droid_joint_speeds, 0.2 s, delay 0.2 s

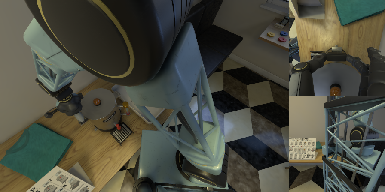R joints -72 25 -2 113 13 39 11, 230 588 275, -10 10 -99, 65 76 1, 54, tips 0 -41 176, 30 100 175, 0 36 177, -30 103 173. Torso joints 570. Base. Camera 7 209 924, 50 4 -86, 8 -100 0

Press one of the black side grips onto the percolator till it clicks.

[-0.01, 0.08, 0.02, 0.00, 0.01, -0.09, 0.01, 0.75, 0.000, 0.000, 0.000, 0.000, 0.000, 0.000, 0.000, 0.000, 0.000, 0.000, 0.000, 0.000, 0.000, 0.000, 0.000, 0.00]
